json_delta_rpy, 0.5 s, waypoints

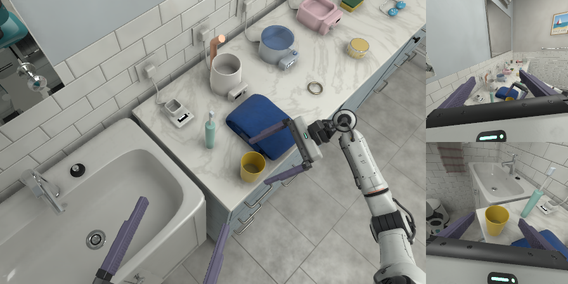R 453 -392 940, 40 75 -53, 88 -47 0, 128. L 401 -65 1303, 46 -89 -7, -89 -46 7, 128. Camera 289 -16 1791, 32 -33 -89, -69 -72 2

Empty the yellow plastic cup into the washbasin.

{"right": {"position": {"x": 15.6, "y": 35.1, "z": -47.9}, "rotation": {"roll": 0.0, "pitch": 0.0, "yaw": -0.1}, "grip": 0.75}, "left": {"position": {"x": 0.0, "y": 0.0, "z": 0.1}}}
